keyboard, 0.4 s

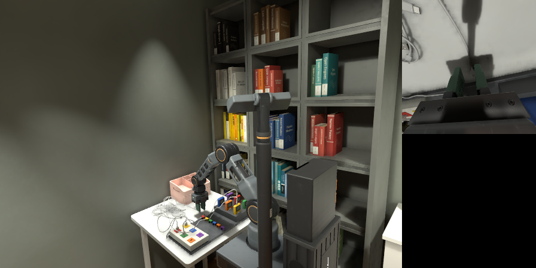R -47 722 1339, 0 100 0, 83 0 56, 24. Base. Camera 762, -1 18 98, 100 6 0

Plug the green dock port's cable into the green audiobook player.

> d7 f27 s3 q3
